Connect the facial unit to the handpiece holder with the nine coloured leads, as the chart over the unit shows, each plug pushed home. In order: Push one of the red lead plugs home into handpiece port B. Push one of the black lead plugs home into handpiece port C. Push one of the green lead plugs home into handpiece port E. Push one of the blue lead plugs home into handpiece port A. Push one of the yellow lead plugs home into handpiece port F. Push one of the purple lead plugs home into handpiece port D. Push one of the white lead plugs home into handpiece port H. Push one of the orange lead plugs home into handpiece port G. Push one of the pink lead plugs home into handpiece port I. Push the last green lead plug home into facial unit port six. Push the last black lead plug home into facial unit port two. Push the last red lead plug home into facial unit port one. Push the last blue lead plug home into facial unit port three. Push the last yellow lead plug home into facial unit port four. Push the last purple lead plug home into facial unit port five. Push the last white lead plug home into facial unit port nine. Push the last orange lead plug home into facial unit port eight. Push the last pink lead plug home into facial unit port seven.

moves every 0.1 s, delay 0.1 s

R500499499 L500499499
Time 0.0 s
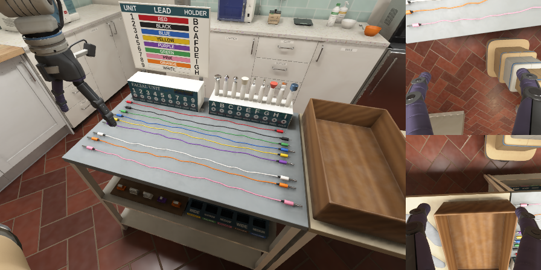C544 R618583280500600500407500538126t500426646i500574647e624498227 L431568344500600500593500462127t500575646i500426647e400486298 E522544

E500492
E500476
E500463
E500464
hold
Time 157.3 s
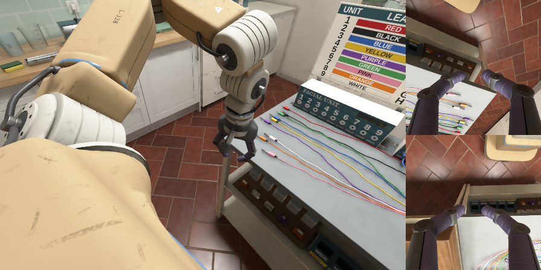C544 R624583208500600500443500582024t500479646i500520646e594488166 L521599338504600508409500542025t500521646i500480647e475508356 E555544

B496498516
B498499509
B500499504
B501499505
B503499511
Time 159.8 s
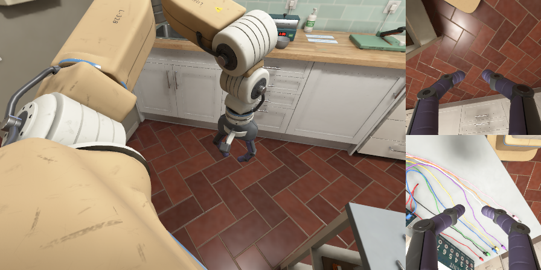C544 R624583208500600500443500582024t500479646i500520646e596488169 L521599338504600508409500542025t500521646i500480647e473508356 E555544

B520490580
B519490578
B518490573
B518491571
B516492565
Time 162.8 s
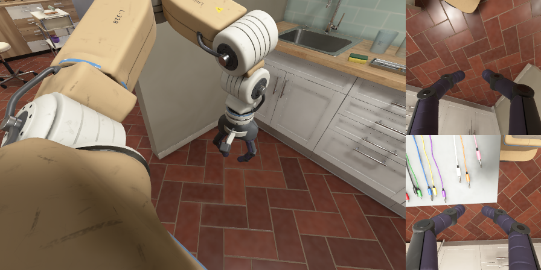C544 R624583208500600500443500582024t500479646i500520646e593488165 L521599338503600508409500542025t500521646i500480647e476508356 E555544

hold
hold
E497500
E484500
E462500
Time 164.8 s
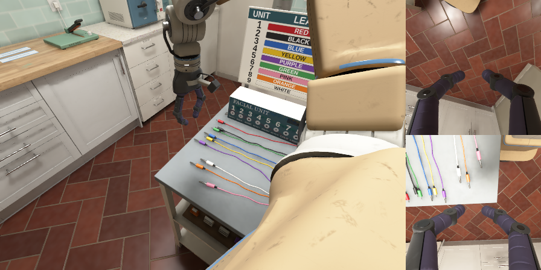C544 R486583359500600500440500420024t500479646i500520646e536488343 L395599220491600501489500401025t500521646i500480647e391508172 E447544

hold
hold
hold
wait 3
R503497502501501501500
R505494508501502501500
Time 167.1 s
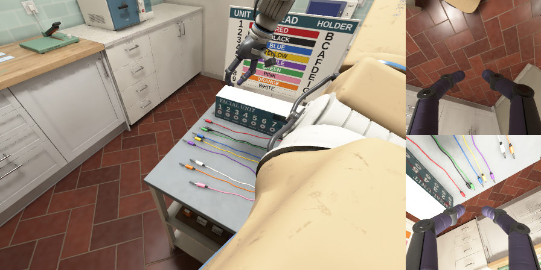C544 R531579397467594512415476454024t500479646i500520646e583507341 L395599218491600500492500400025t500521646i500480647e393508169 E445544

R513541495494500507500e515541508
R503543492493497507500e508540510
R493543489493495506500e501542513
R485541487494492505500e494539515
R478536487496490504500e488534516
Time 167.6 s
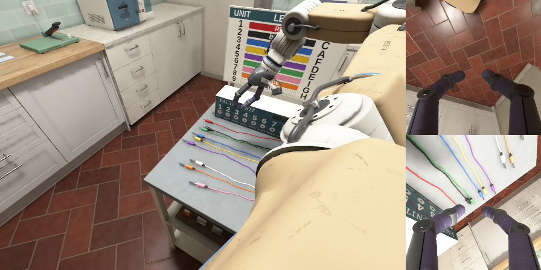C544 R533602394454589498421458455024t500479646i500520646e587529346 L395599218491600500492500400025t500521646i500480647e392508169 E445544

R476531488497489502500e482527516
R477525491498488499500e477521518
R480521493500488497500
R484516497502489494500
R490511500503489492500e473508514
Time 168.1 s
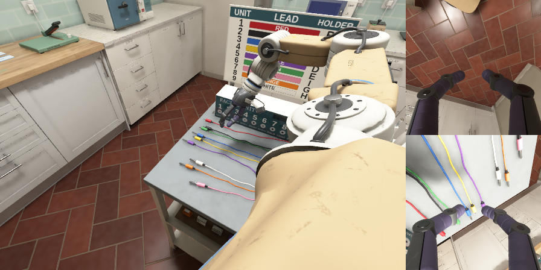C544 R521617389457589484433456440024t500479646i500520646e576540355 L395599217491600500492500400025t500521646i500480647e393508169 E445544

R496505504504490491500e474497513 Le499498503
R500500508505491489500e475491511
R504494514507491487500e474487511
R508488516507492487500e475485509
R510486515507494489500e482487506
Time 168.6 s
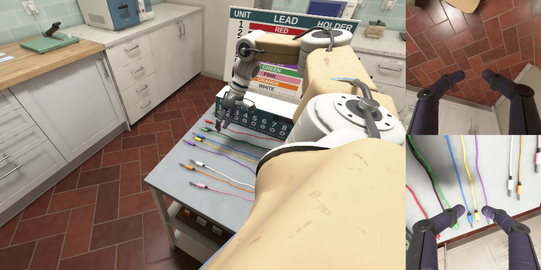C544 R521620394477596486438474426024t500479646i500520646e563536360 L395599217491600500492500400025t500521646i500480647e393508169 E445544

R511485515507496490500e485487504
R511483514506497490500e485487504
R510483512506497491500e485488503
R509484511505497493500e490487501
R508487508504498495500e490489501
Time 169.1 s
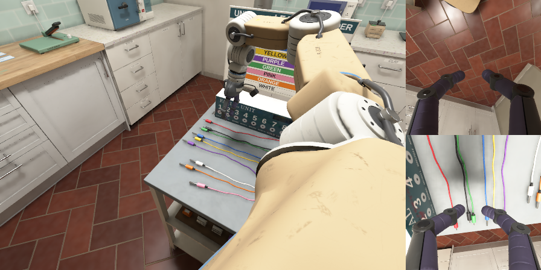C544 R527612403495600496441494419024t500479646i500520646e558530362 L395600217491600500492500400025t500521646i500480647e393509169 E445544

R507489505503499496500
R504492502502500497500
R502496500
hold
hold
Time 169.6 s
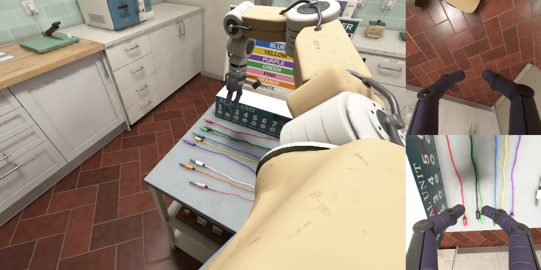C544 R530608406500600499442499418024t500479646i500520646e556527362 L395599217491600500492500400025t500521646i500480647e393508169 E445544

hold
hold
hold
R500497497
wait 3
B500500507
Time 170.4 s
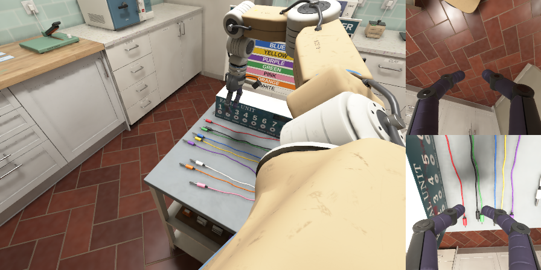C544 R529608405500600500442499419024t500479646i500520646e557527362 L395599217491600500492500400025t500521646i500480647e393508169 E445544

B500500521
B500500533
B500500534
B500500524
hold
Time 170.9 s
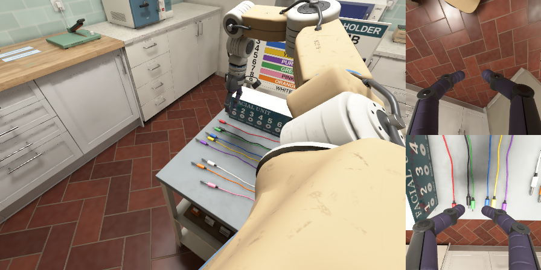C544 R529608405500600500442500418024t500479646i500520646e557527362 L395599217491600500492500400025t500521646i500480647e393508169 E445544

hold
hold
hold
hold
R494502495502500502500
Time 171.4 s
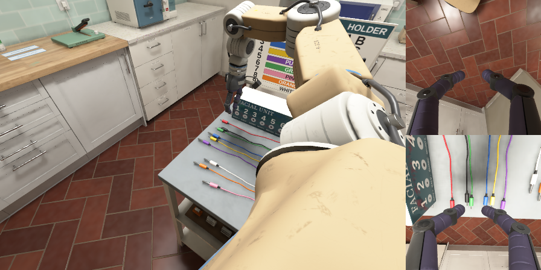C544 R529608405500600499442499418024t500479646i500520646e557527362 L395599217491600500492500400025t500521646i500480647e393508169 E445544

R489508493504500505500
R489514496506500509500
R490518502508500512500
R492522505509500513500
R494522505510500514500
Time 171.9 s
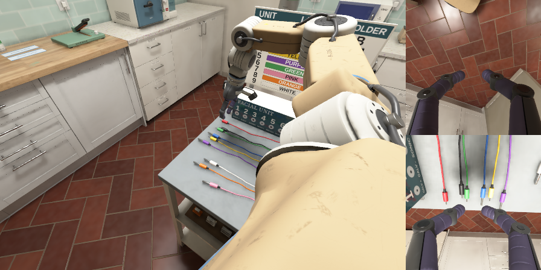C544 R523617406484598511442500418024t500479646i500520646e568535358 L395599218491600500492500400025t500521646i500480647e393508169 E445544

R496523505510500514500
R498523504510501513500
R500520502508501511500
R501514500506500508500
R501507499e505501497
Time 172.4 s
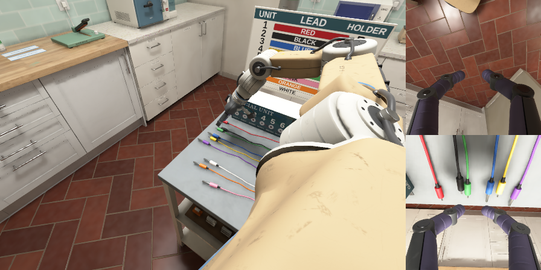C544 R521629409464590526442500419024t500479646i500520646e579543353 L395599218491600500492500400025t500521646i500480647e393508169 E445544

Re501498500
hold
hold
R499513501t500501500
R497526502t500505499i500494499
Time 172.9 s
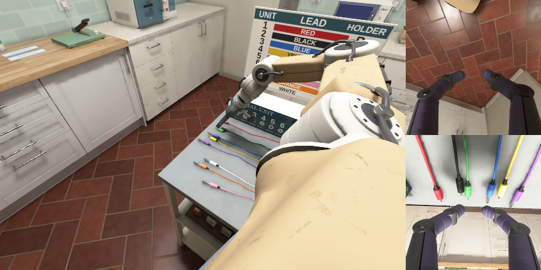C544 R521633409463589526442500419024t500479646i500520646e578542354 L395599218491600500492500400025t500521646i500480647e393508169 E445544

R498522501t500501500i500500501
R500512499501500501500t500505499i500492498
R501506498t500499501i500501501
R501504498
Ri500503501
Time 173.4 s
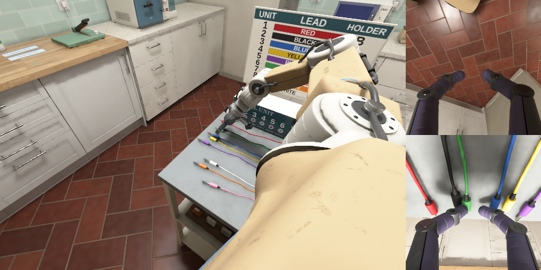C544 R520640410463589527442500419018t500483646i500517646e573542356 L395599218491600500492500400025t500521646i500480647e393508169 E445544

Rt500498500
Rt500498500
hold
hold
Rt500499501
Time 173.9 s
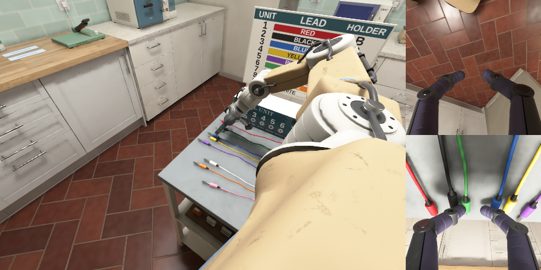C544 R520641410463589527442500419021t500480646i500518647e573542356 L395599218491600500492500400025t500521646i500480647e393508169 E445544

hold
R502498501t500500501
R504497503
R503499503
R503501502
R502502501
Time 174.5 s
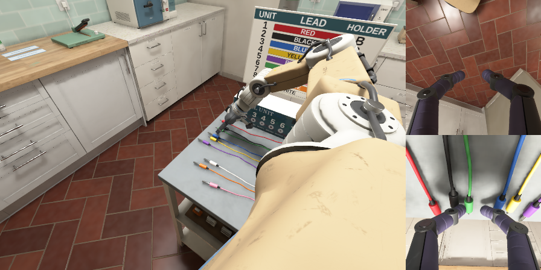C544 R521641412463589527442500419021t500481647i500518647e572542356 L395599218491600500492500400025t500521646i500480647e393508169 E445544

R501502501
R501503500
R501503498t500500499
hold
hold
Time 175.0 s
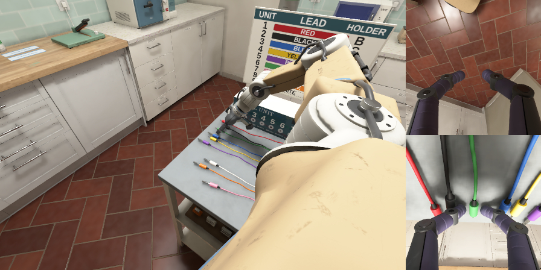C544 R522642413462588527442500419021t500480646i500518646e571543357 L395599218491600500492500400025t500521646i500480647e393508169 E445544

Rt500501500
Ri500501501
Rt500504500i500496500
hold
Rt500504500
Rt500504500i500496500
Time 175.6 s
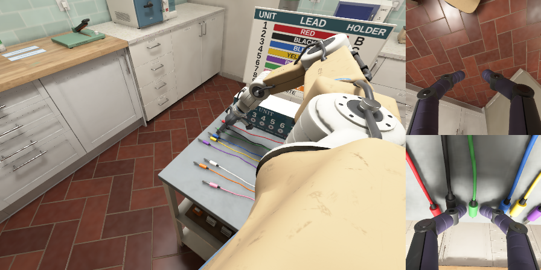C544 R522642413462589527442500419016t500483646i500515646e571543357 L395599218491600500492500400025t500521646i500480647e393508169 E445544

Rt500504500i500496500
Rt500504500
Rt500505500i500496500
Ri500501500
Rt500506498i500492497
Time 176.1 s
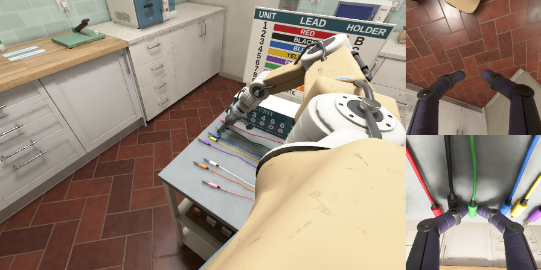C544 R522642413463588528442501419011t500485646i500512647e571543357 L395599218491600500492500400025t500521646i500480647e393508169 E445544

Rt500513494i500480491
R500502497t500520489i500470483
Rt500520490
R501499497499501500500t500520490i500472484
R501492496499503500500
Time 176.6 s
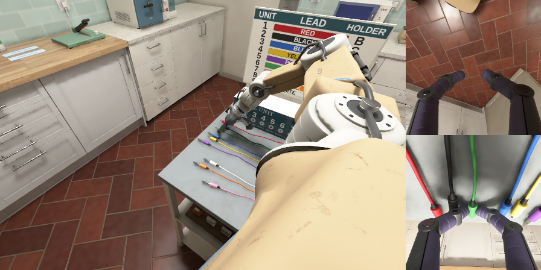C544 R522643413463589527442501419006t500487645i500510645e571543357 L395599218491600500492500400025t500521646i500480647e393508169 E445544

R502484496499506500500
R505477494500511500500t500516493i500477488
R509474491500516500500t500515494i500478489
R512475490500518500500t500517492i500475486
R514478489500518500500t500520490i500472484e518499489
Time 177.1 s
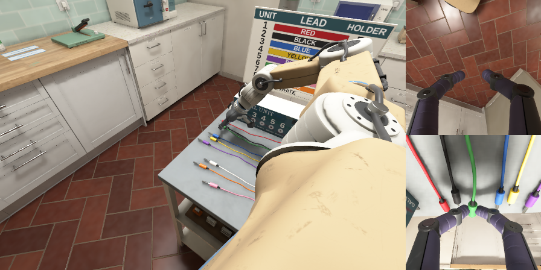C544 R525633410469589534427500432006t500487645i500510646e582543351 L395599217491600500492500400025t500521646i500480647e393508169 E445544

R517481487500518500500
R519483486499518500500
R519485486500518500500
R521488485500519499500
R521490485500518500500
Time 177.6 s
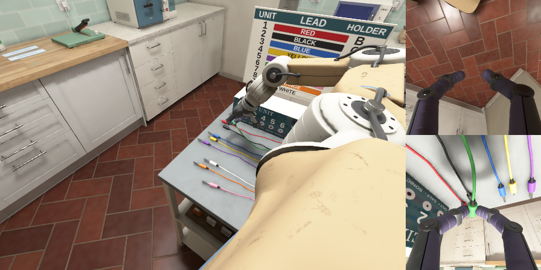C544 R535624403482589542408500461006t500487645i500510646e591543343 L395599218491600500492500400025t500521646i500480647e393508169 E445544

R522492485500518500500
R523494485500518500500e506503492
R523495486500519500500e505505493
R524497486499519499500
R523498487499518500500
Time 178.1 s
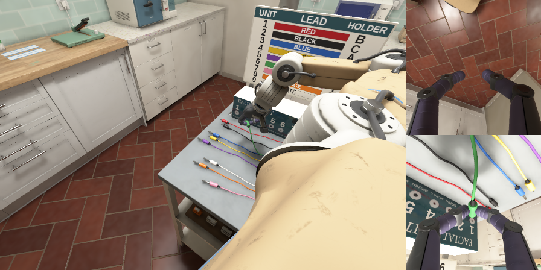C544 R548621396497589546400499495006t500487645i500510646e595545338 L395599218491600500492500400025t500521646i500480647e393508169 E445544

R524501487500518500500t500517492i500475487
R524502488500518499500t500514494i500479490
R525504489500518499500t500508497i500487495e499492501
R523506491500518500500e498488503
R523508493500518500500e497491504
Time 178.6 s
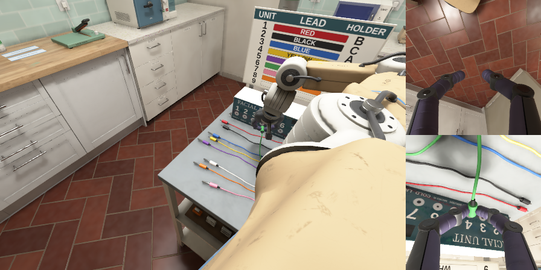C544 R562623390513589544404500529007t500486646i500510646e597542337 L395599218491600500492500400025t500521646i500480647e392508169 E445544

R523510495500518500500e497496505
R523513499500518500500
R520515504500515500500
R517515508500508500500t500509496i500486494
R513512510500503500500t500512495i500483492
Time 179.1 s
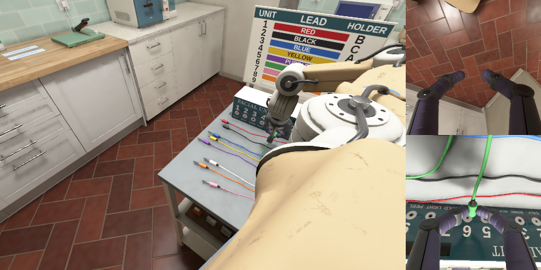C544 R574630390526589538418500557007t500486646i500510646e595540339 L395598218491600500492500400025t500521646i500480647e393508169 E445544

R507505506t500514494i500480490
Rt500516493i500477488
R501498498t500512495i500481491
Rt500508497i500487494
hold
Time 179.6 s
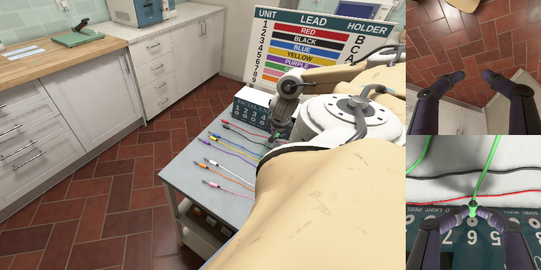C544 R577633393526589537419500558007t500487646i500510646e594540339 L395599218491600500492500400025t500521646i500480647e393508169 E445544

R501498501500499500500t500512495i500482491
R504499505500498499500t500513494i500481490
R506499507500498499500t500514494i500480490
R505498506
R504498504
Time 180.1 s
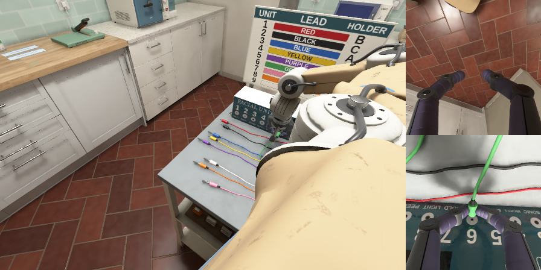C544 R578633395526589537417501556007t500487646i500510646e594540340 L395599218491600500492500400025t500521646i500480647e393508169 E445544

R503498503
R503498503
R503498503
R504498503t500515493i500478489
R504499503t500518491i500474486
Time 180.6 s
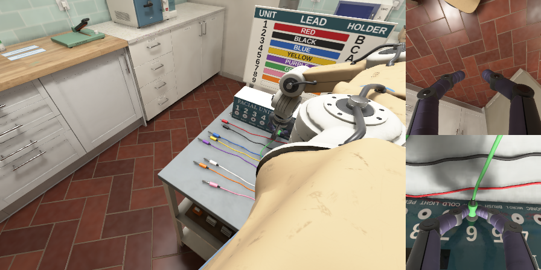C544 R580633398526589537417501556006t500487646i500510646e594540340 L395599218491600500492500400025t500521646i500480647e393508169 E445544

R504499503t500521490i500470483
Rt500523487i500467479
Rt500526486i500463476
Rt500528484i500460472
hold
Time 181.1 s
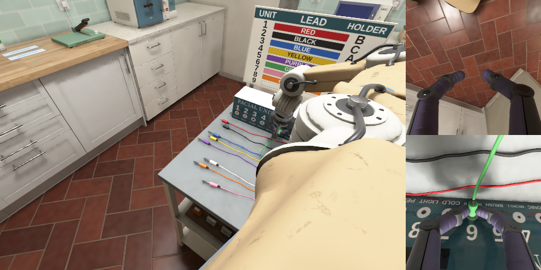C544 R580633398526589537417501556005t500488645i500510646e594540340 L395599218491600500492500400025t500521646i500480647e393508169 E445544

Rt500516492i500476487
Rt500501499i500498499
R501499500t500498500i500502500
Rt500496500i500504500
R501500499t500494500i500507500
R500501497500501500500t500494500i500507500
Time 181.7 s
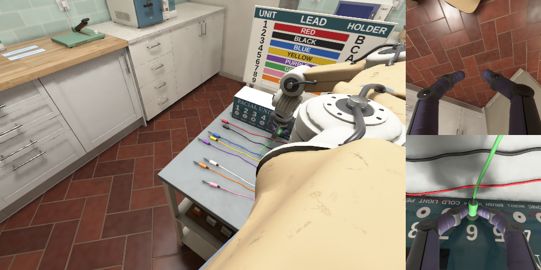C544 R580633398526589538417501556014t500483645i500514646e594540340 L395599218491600500492500400025t500521646i500480647e393508169 E445544

R500501496t500497501
R500500497500501500500
hold
hold
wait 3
R499498500
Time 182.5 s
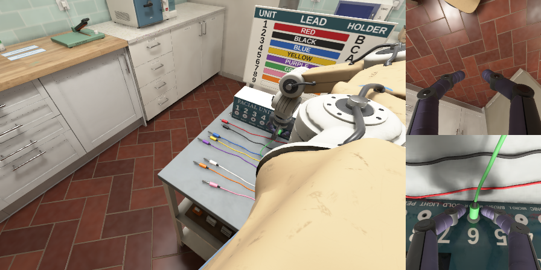C544 R580634398527589537418501558023t500480646i500519646e594540340 L395599218491600500492500400025t500521646i500480647e393508169 E445544

hold
hold
hold
Rt500506500i500496501
hold
Rt500506500i500496500
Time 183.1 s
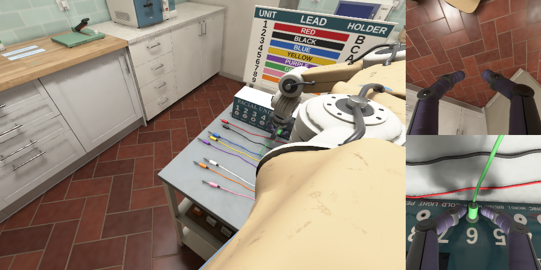C544 R580634398527589537418501558016t500485646i500517647e593540341 L395599218491600500492500400025t500521646i500480647e393508169 E445544

Rt500505500i500494500
Rt500501500i500494500
Rt500504499i500496499
Rt500512495i500485493
Rt500519491i500476487
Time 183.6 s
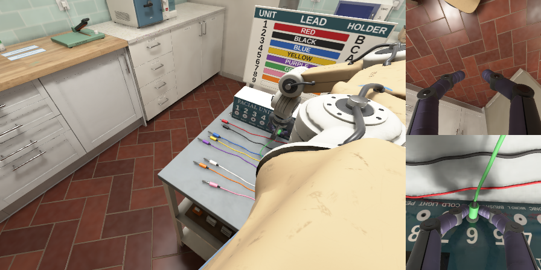C544 R580634398527589537418501558009t500487647i500513647e593540341 L395599218491600500492500400025t500521646i500480647e393508169 E445544

R501499500t500516492i500479489
R503499502t500516493i500479490
R505499505
R506498508i500477489
R507498508501500500500
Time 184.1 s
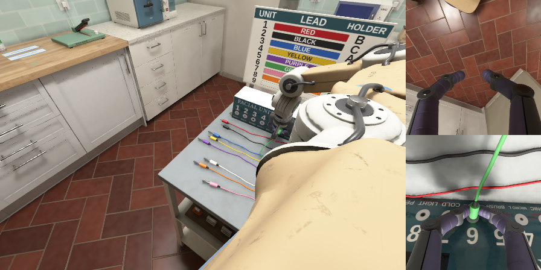C544 R581634399526589536418501557008t500488646i500513646e593540342 L395599218491600501492500400025t500521646i500480647e393508170 E445544

R506499507
R503500504
R501498501
R500498499
R499498498
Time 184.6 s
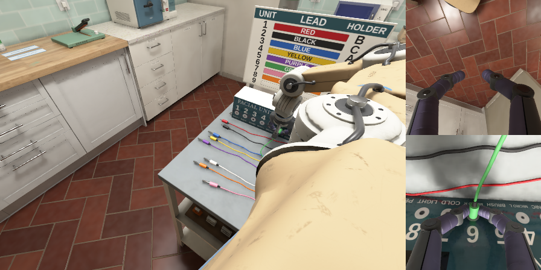C544 R581634399527589537418501557008t500488646i500513646e593540341 L395599218491600500492500400025t500521646i500480647e393508169 E445544

R499498498
R499498498
Rt500517492i500479490
hold
R499498498
Rt500509496i500488495
Rt500501500i500499500
R500498499t500498500i500502500
Rt500496500i500504500
Rt500496499i500504499
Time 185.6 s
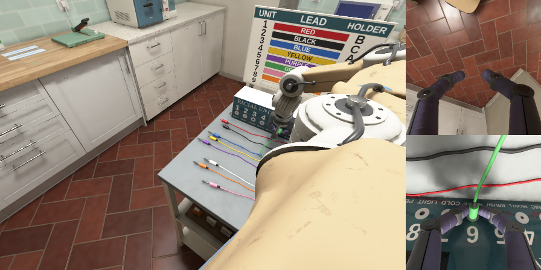C544 R581634399527589537418500557012t500486647i500514647e593540341 L395599218491600500492500400025t500521646i500480647e393508169 E445544

Ri500503500
Rt500497500i500501500
R500493498t500496500i500503500
R498482497500499500500i500503500
R495476497500495500500e507501490
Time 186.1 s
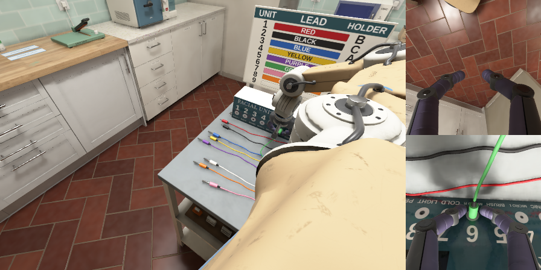C544 R581632399526589537418501557022t500480646i500518646e594539339 L395599218491600500492500400025t500521646i500480647e393508169 E445544

R490477498500488500500
R485482500500483500500
R481487501500482500500
R478491503500482500500
R477494504500483500500
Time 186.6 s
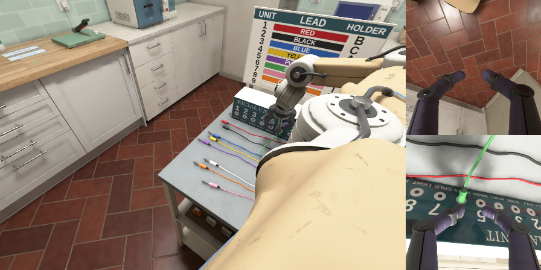C544 R572624400516589543406500533025t500479646i500520646e597540336 L395599218491600500492500400025t500521646i500480647e392508169 E445544

R478496505500483501500
R478497506500482501500
R478497506501482500500
R478498507501482500500
R478499507500482501500
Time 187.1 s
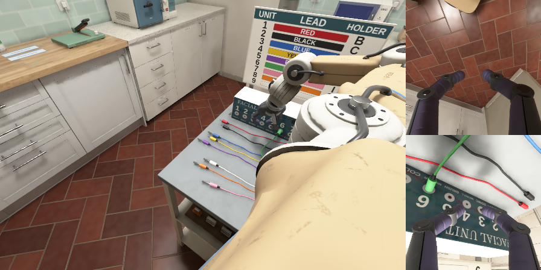C544 R560623403501589546400501500025t500479646i500520646e596539338 L395599218491600500492500400025t500521646i500480647e392508169 E445544

R478500507500482501500e495503506
R479500508500482500500e493503508
R479501508500482500500e492501510
R479502508500482501500e490501510
R478502509500482501500
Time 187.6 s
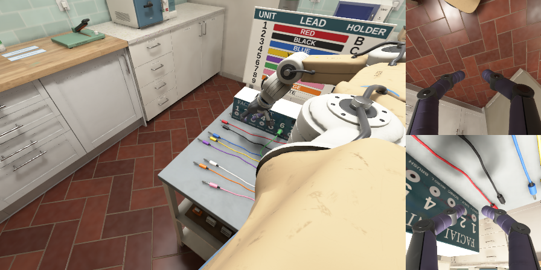C544 R547624408485589542406500466025t500479646i500520646e592540342 L395599218491600500492500400025t500521646i500480647e392508169 E445544

R479502509500482500500
R479504509501482500500
R480506509501483500500
R481508508500482500500
R484509507500484500500
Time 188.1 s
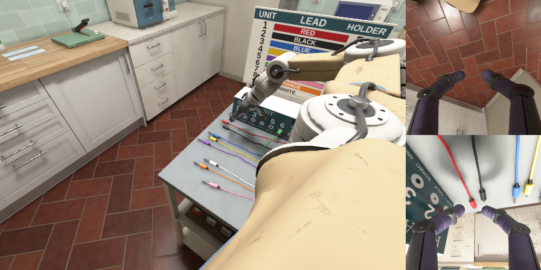C544 R535627414471589535423500437025t500479646i500520646e583541350 L395599218491600500492500400025t500521646i500480647e393508169 E445544

R489511505500489500500
R493509502500495501500
R498504500
R500499499501500500500
hold
